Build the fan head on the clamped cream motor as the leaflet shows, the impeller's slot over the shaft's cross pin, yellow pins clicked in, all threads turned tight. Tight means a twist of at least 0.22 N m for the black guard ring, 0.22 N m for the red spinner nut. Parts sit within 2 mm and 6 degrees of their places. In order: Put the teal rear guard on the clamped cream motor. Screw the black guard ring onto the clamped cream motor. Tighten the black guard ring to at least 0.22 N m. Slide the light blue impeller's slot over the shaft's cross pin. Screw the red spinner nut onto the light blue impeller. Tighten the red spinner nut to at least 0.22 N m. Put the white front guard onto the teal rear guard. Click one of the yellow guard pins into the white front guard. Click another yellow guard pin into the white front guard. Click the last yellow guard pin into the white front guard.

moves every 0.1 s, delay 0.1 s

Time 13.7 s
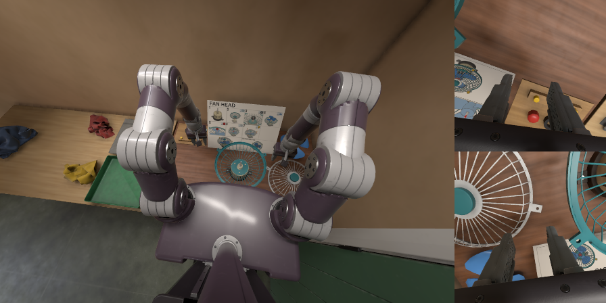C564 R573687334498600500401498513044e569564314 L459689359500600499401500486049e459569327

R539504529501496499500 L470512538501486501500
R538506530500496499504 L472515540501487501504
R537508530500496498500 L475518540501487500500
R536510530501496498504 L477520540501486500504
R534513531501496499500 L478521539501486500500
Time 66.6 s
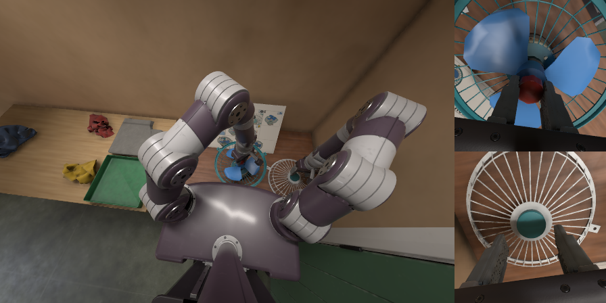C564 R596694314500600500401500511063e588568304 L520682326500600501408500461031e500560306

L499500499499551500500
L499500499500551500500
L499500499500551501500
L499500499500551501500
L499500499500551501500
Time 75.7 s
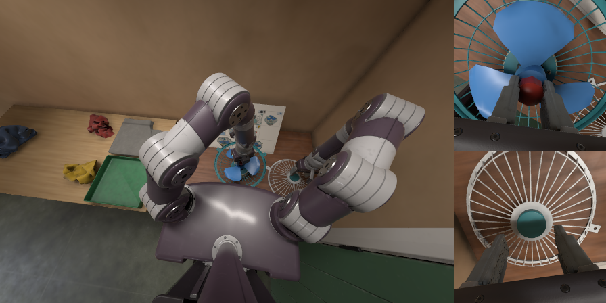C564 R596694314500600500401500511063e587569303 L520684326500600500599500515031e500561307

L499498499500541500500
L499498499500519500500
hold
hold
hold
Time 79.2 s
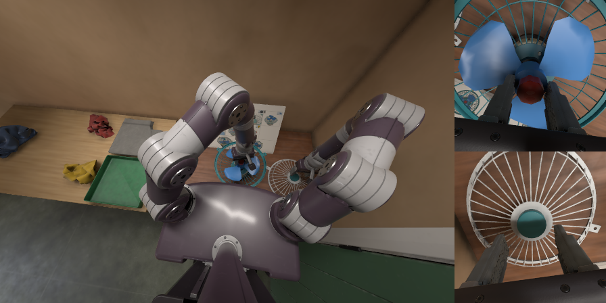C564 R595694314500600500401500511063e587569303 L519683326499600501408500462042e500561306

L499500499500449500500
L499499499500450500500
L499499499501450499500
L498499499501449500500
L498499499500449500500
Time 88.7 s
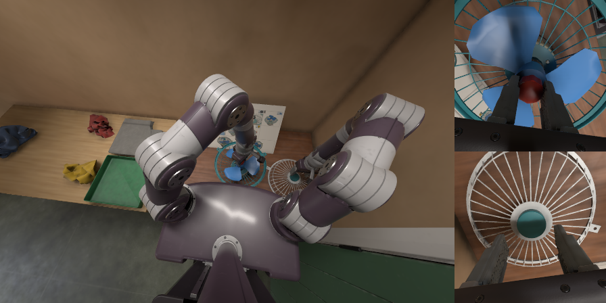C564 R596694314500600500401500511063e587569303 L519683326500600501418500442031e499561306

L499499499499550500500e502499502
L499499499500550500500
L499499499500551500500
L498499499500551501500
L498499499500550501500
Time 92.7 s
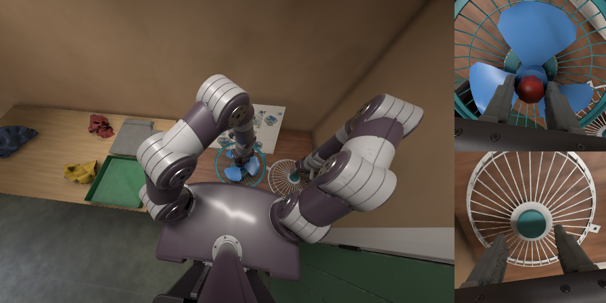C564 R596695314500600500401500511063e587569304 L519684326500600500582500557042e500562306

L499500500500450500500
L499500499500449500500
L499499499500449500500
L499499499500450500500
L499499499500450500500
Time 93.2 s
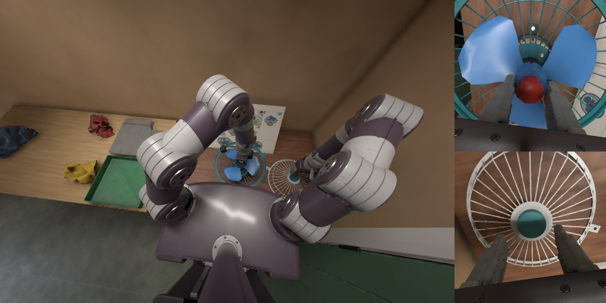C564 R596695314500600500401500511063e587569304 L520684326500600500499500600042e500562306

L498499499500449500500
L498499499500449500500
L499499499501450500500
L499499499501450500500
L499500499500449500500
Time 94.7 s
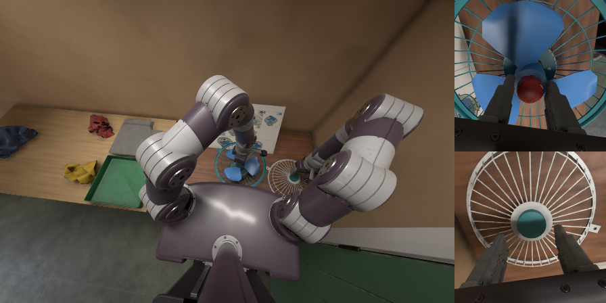C564 R596695314500600500401500511063e587569304 L519684326499600500482500402042e500562306

L499500499501450500500
L499499499500461499500
L499499500500481499500
hold
hold
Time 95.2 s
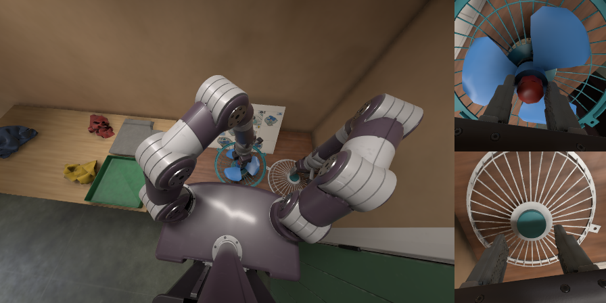C564 R596695314500600500401500511063e587569304 L520684326500600500537500407042e499562306

L499499499500501500460
L499499498500501500460
L498499499501500500469
hold
L498499499500512500500
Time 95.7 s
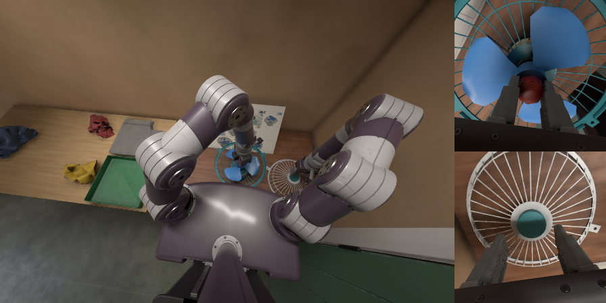C564 R595695314500600500401500511063e587569304 L519684326500600500536500407031e499562306

L498499499500532500500
L498499499500546500500
L498499499500550500500
L498499499500551500500
L498499499500551500500
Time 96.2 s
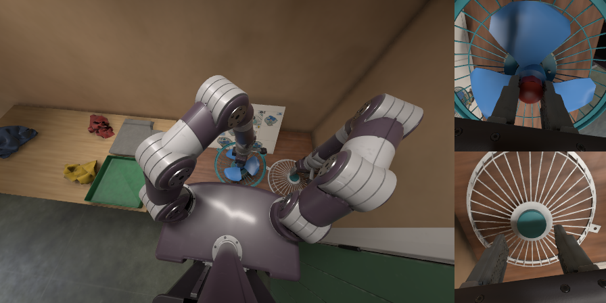C564 R595695314500600500401500511063e587569304 L519684326500600500457500410031e499562306

L498499499500550500500
L498499499500550500500
L498499499500550500500
L498499499500551500500
L498499499500551500500
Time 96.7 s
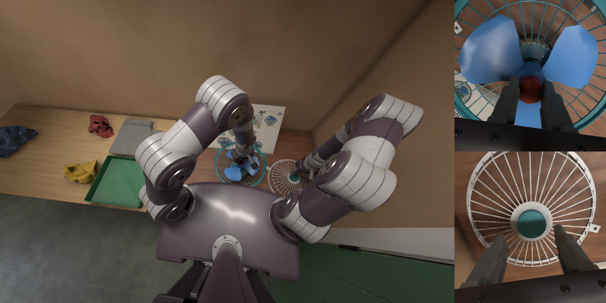C564 R595695314500600500401500511063e587569304 L519684326500600500401500484031e499562306

L499499499500550500500
L499499499500550500500
L499499499500550500500
L499499499500550500500
L499499499500550500500
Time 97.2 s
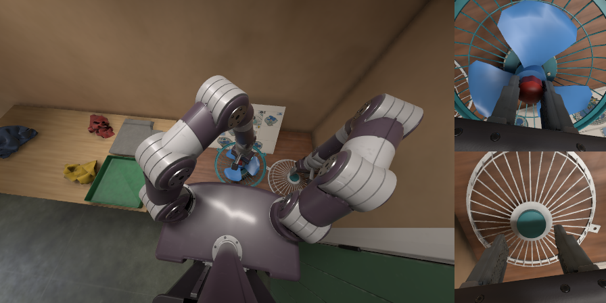C564 R596695314500600500401500511063e587569304 L520684326500600500431500573031e499562306

L499498499500550500500
L499498499500550500500
L499498499500539500500
L499498499500519500500
hold
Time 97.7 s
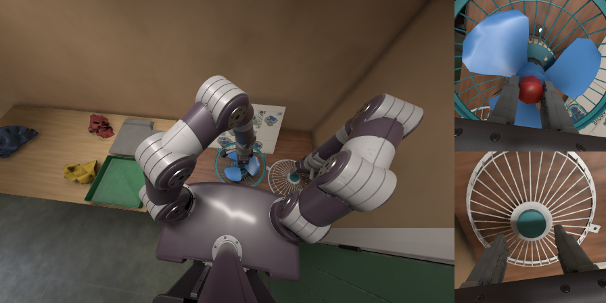C564 R596695314500600500401500511063e587569304 L519684326500600500497500600031e499562306

hold
L499498499500502500511
hold
L499499499
hold
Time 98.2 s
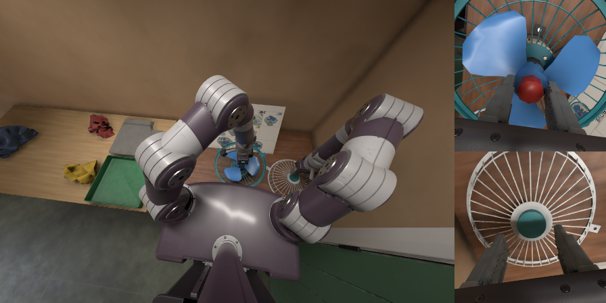C564 R596695314500600500401500511063e587569304 L519684326500600500498500600042e499562306

R499501500 L498498500
R498508499 L497486500500499500500
R497514498e502507502 L493476502500497500500e489481495
R497516498501500500500e502516502 L480482511501491500500
R498516498e504517504 L467495519500485500497
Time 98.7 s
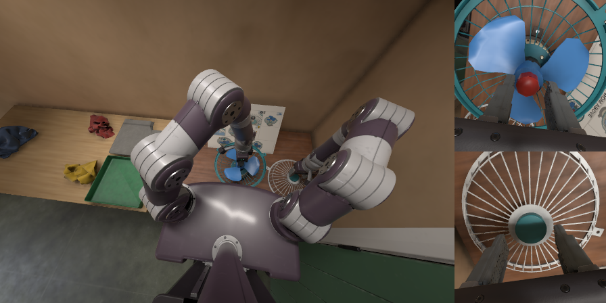C564 R595701314500600500401500511063e588574306 L513677330500600501489499599041e494556306

R498515499e502515501 L460504523500482500500e480501520
R498512500e501513501 L458507524500481501500
R499507500e500508500 L459508523500481501500e489504513
R499501499500500500460e500503498 L459508523501481501500e477505521
R500498498500500500460e500500499 L458508523501481500500e475506522
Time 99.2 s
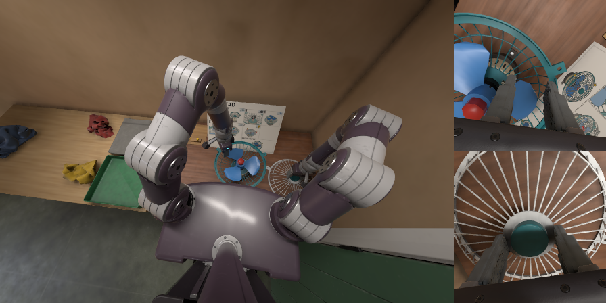C564 R595706314500600500401500511059e588580305 L493680341500600500458500591039e482558316

R499499498500500500460e501500500 L458508524501481500497e474508520
R499500499500500500490e500501501 L459508525500481501500e474509518
R499500499500500500490e500501501 L459508524500481501497e474510517
R499500499500500500490e500501501 L458508524501481501500e473510516
Re500501501 L459508524501481501500e474511515
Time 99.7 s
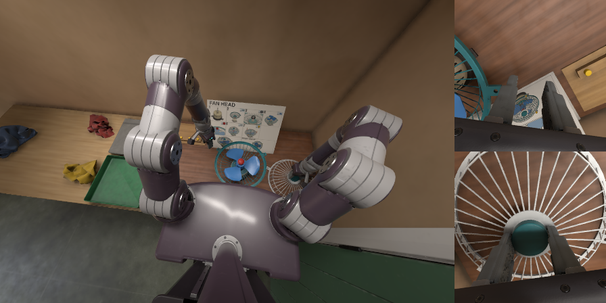C564 R595706313500600500401500511046e589580305 L470685354501600499428501570035e467563326

L459509524501481501500e474514514
L459511524501481501500e474516513
Re500501501 L460513523500481501500e475519513
L461514522500481501497
L461516522501481501500
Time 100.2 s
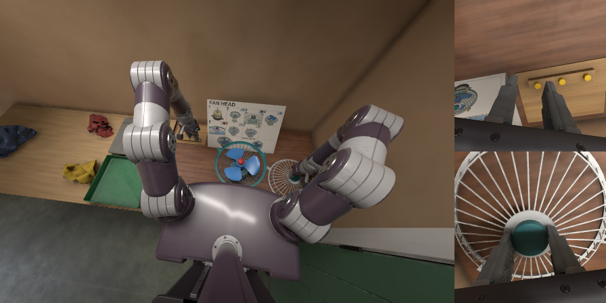C564 R595705313500600500401500511046e589579305 L448690366501600499408501540032e452572333

L461518523501481501500
L462520522500481501500
L463520521501482501500
L468518518501484501500
L475513514501487501497
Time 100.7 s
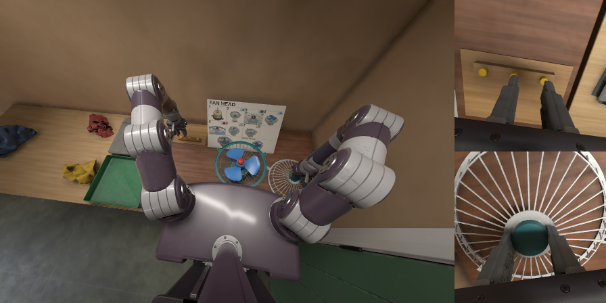C564 R595705313500600500401500511046e589579305 L428701377501600499400501507032e440587338

R500500500 L486507508501493501497
L495502502501498500497
L499500500501500500497
L500499499501500501497
L500499499500500501497
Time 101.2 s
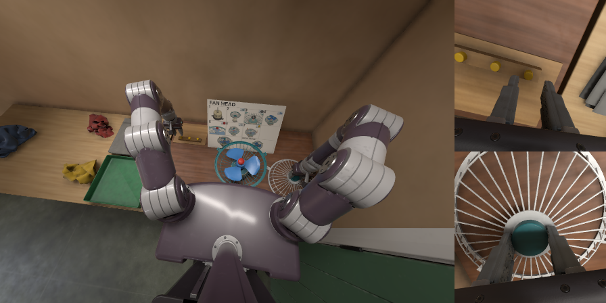C564 R595705313500600500401500511046e589579305 L425703379500600500400500500029e438590339

L501499500500500500500
hold
L500499499
hold
hold
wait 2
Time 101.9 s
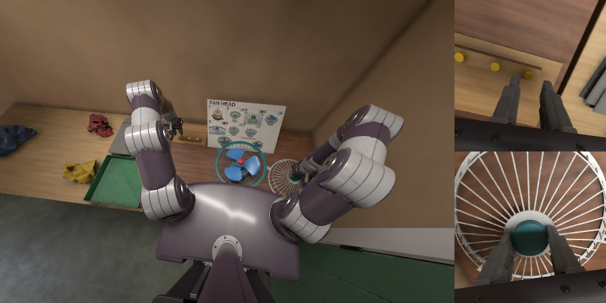C564 R595705313500600500401500511046e589579305 L425703379500600500400500500029e438590339

R501501499 L501499500
hold
hold
hold
R500486499e500487500 Le500501499
R500471498e497472496 Le500501498
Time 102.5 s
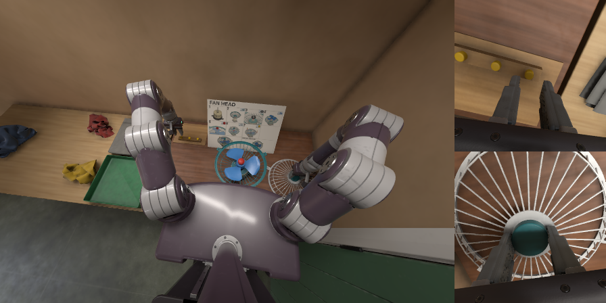C564 R595704313500600500401500511046e589577305 L425703380500600500400500500029e438590339

R500460498
R500454498
R500451498
R498451499 L500499499
R488456501
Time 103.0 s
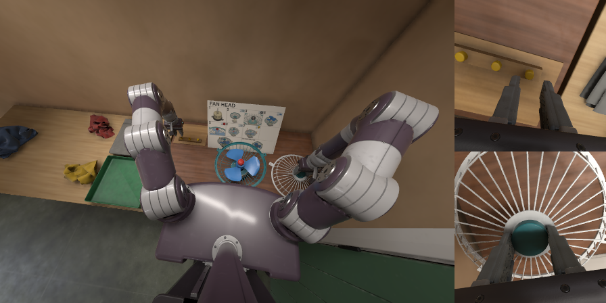C564 R595683313500600500401500511046e581557294 L425705380500600500400500500029e438592339

R477461503500501500500
R466471505
R458480507500501500500
R455485508500502501500
R454486508500502501500
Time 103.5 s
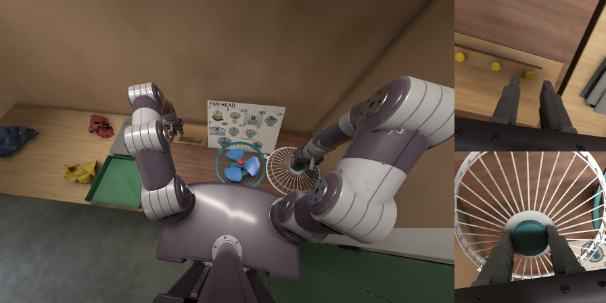C564 R578666315501600500401501513046e565546287 L425705380500600500400500500029e438592339

R455488507
R455491507501501501500
R455494507501502501500
R457497507500502502500
R458500507500501502500
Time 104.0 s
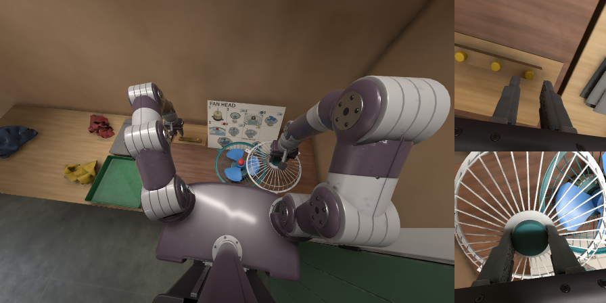C564 R554662319501600500401501517046e553544286 L425705380500600500400500500029e438592339

R459503506500501501500 L501501499
R461506506501502501500 L501508499
R463509506 L501515499
R466511505500501501500 L501516499
R469513505500501501500 L501515499
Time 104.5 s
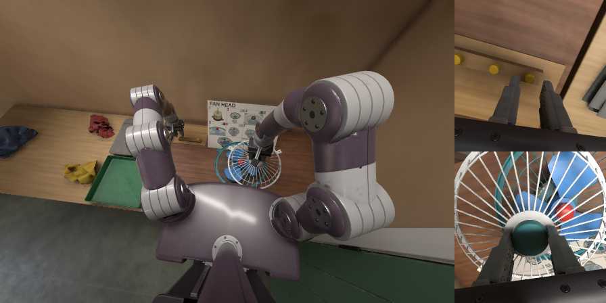C564 R532665323501600500402501519046e541548292 L425710380500600500400500500029e438597340

R471513505500501501500 L501514499
R475511503 L501512500
R485506501501501501500 L501507499
hold
hold
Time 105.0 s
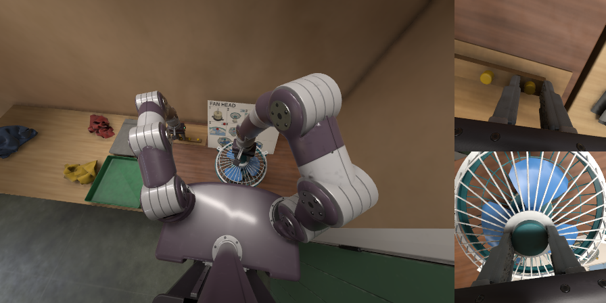C565 R520671325500600500402500521046e535552295 L426716379500600500400500500029e438602340

L501498499500500500471
hold
hold
hold
hold
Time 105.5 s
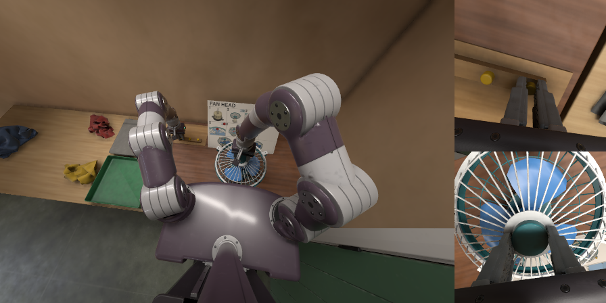C564 R520671325500600500402500521046e535552296 L426716380500600500400500500013e438602341

hold
hold
hold
R501498499
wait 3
R501503499
R501506499499500501500
R501507499
R501506499
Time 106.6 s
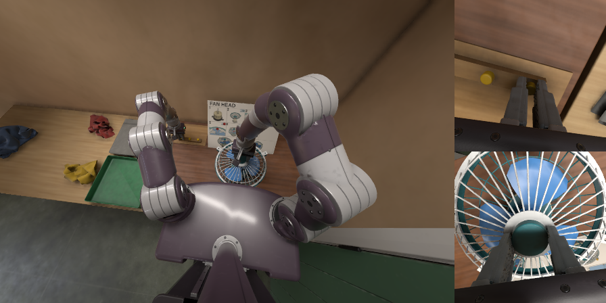C564 R520673325499600499402499521046e534554298 L426716380500600500400500500013e438602341

R501505500
R501504499
R501502499
hold
hold
